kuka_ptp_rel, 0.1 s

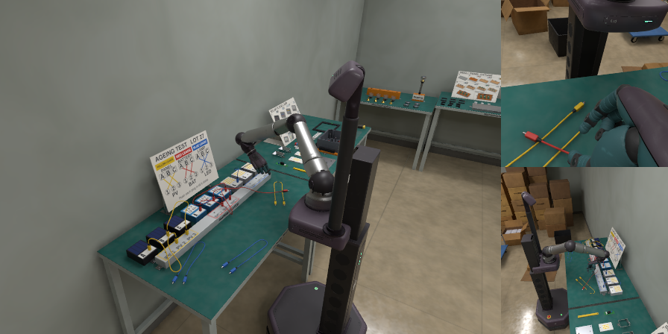R joints 41 61 42 68 -36 109 -133, 454 -213 144, -27 -38 -88, -82 57 0, 12, tips 15 28 124, 15 66 125, 7 43 74, -10 41 65, -21 39 59. Torso joints 687. Base. Camera -325 1212 1040, 47 -75 -47, -85 -53 0

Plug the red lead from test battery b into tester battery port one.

PTP_REL {A1 0.09, A2 1.92, A3 -1.78, A4 0.18, A5 -0.84, A6 -1.27, A7 1.32}
GRIP(12.1)
